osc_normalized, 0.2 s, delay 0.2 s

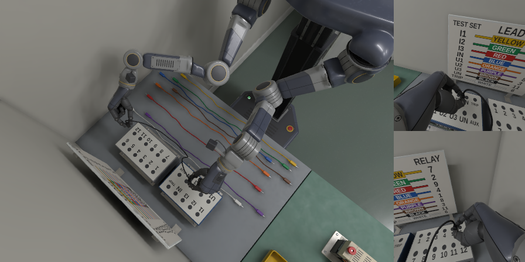R 715 -282 199, 30 62 -73, 90 -43 0, 0, tips 16 36 124, 18 57 126, 6 45 62, -10 43 55, -22 42 51. L 707 46 198, 35 -58 -73, -86 -51 0, 0, tips 15 -37 124, 16 -58 126, 7 -45 63, -10 -43 56, -22 -42 51. Base. Camera 765 182 1082, -22 -26 -94, -68 73 -5

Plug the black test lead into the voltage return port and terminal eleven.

[-0.004, 0.045, -0.050, 0.000, 0.000, 0.000, 1.00, 0.000, 0.000, 0.000, 0.000, 0.000, 0.000, 0.000, 0.000, 0.000, 0.000, 0.000, 0.000, 0.000, 0.000, 0.000, 0.011, -0.040, -0.048, 0.000, 0.000, 0.000, 1.00, 0.000, 0.000, 0.000, 0.000, 0.000, 0.000, 0.000, 0.000, 0.000, 0.000, 0.000, 0.000, 0.000, 0.000, 0.000, 0.000, 0.000, 0.000]
